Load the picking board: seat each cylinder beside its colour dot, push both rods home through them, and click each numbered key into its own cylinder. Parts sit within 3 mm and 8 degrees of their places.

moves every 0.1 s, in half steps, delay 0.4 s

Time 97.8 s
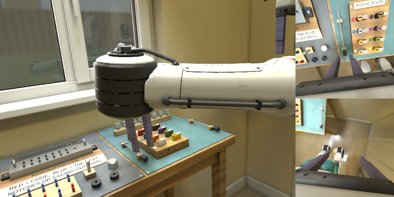C512 R629508437500600500584500554128e697471446 L492568387511598485584499554039e492509323

hold
hold
hold
hold
L503506500
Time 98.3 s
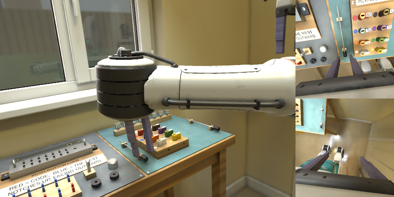C512 R629508437500600500584500554128e697471446 L492570387511598483584500554039e492509324

L504514501
L504530501
L501540501
L500528500
hold
L500500500
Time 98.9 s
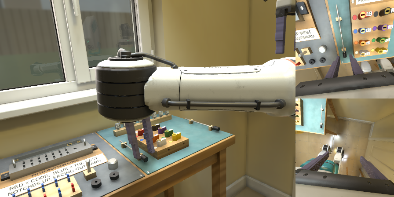C512 R629508437500600500584500554128e697471446 L493572387511598483584500554039e492510324

hold
L500500500500498500461
hold
hold
hold
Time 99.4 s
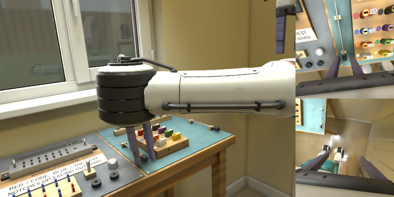C512 R629508437500600500584500554128e697471446 L493577387511598483584500554039e492512324

hold
hold
L500498500
L500486500e501486499
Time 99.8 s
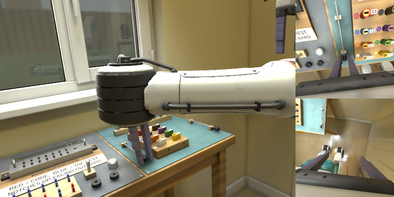C512 R629508437500600500584500554128e697471446 L493577387511598483583500555015e492512324

L503472497e501482496
L510460484
L524454468
L541444453
L555438442
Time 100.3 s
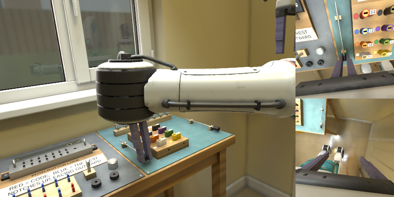C512 R629508437500600500584500554128e697471446 L493574387511598483583500555015e492510324

L568444438
L579458438
L588476441
L592496445
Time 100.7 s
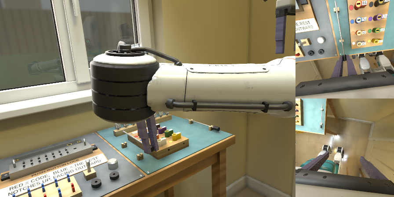C512 R629508437500600500584500554128e697471446 L500564379511598483583500555015e493508317

L594522452
L588544461e504504482
L572568471
L555582479
